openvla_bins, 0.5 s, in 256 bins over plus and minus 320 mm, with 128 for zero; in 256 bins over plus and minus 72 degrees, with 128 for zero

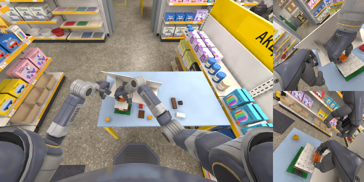R -105 62 720, 0 56 83, -98 -17 11, 25, tips 14 28 124, 24 67 125, 6 69 125, -10 43 56, -22 42 51. L -200 14 664, 0 55 83, -19 82 -54, 24, tips 17 -20 107, 17 -74 108, 6 -44 74, -9 -41 66, -21 -39 60. Base. Head 0 56. Camera 1512, 0 -56 -83

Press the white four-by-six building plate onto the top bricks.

128 127 132 128 128 128 28 128 128 128 128 128 128 128 128 128 128 128 128 128 128 128 128 128 128 128 128 128 63 128 128 128 128 128 128 128 128 128 128 128 128 128 128 128 128 128 128 128 128
